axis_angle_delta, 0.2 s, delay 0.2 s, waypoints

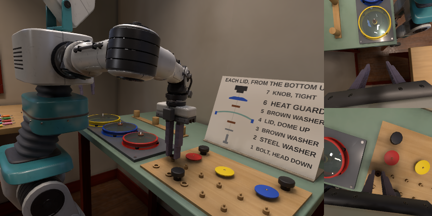R 283 -412 28, 0 0 -100, 9 -100 0, 23. L 330 377 135, 0 -17 -99, -100 1 0, 60. Base. Camera -190 -850 308, 67 71 -19, 73 -68 4

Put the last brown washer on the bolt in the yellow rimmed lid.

right position: 0.6 2.1 7.0; gripper: 2.0
left position: 0.0 -0.1 0.1
base: 0.0 0.0 0.0
